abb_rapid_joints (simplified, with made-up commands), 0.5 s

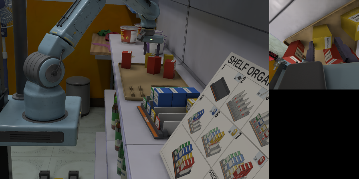R joints -41 37 4 81 -23 73 -48, 481 399 76, 0 0 -100, 96 -28 0, 50. Torso joints 542. Base. Camera 251 -1194 413, 11 94 -31, 99 -10 6
MoveAbsJ [-40.9,37.0,4.1,80.7,-23.1,73.2,-48.5], v10, fine, tool0;
g_MoveTo 50.0;
Set_torso [541.8];
Set_base [0.0,0.0,0.0];

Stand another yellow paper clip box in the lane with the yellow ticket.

MoveAbsJ [-41.0,37.0,4.1,80.7,-23.1,73.1,-48.4], v10, fine, tool0;
g_MoveTo 42.0;
Set_base [0.0,-0.2,0.0];
